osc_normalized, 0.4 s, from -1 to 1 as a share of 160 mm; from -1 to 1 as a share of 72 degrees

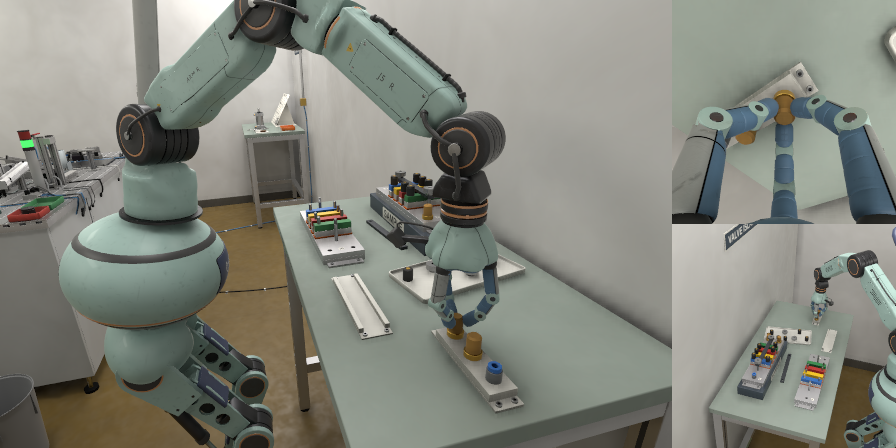R 405 -443 52, 1 1 -100, 91 42 1, 15, tips 0 -15 146, 13 8 146, -14 8 147. Base. Camera 125 -886 390, 22 91 -35, 97 -25 -4

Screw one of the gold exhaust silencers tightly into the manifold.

[-0.004, 0.040, 0.146, -0.007, 0.000, 0.045, 1.00, 0.000, 0.000, 0.000, 0.000, 0.000, 0.000, 0.000, 0.000, 0.000, 0.000, 0.000, 0.000]
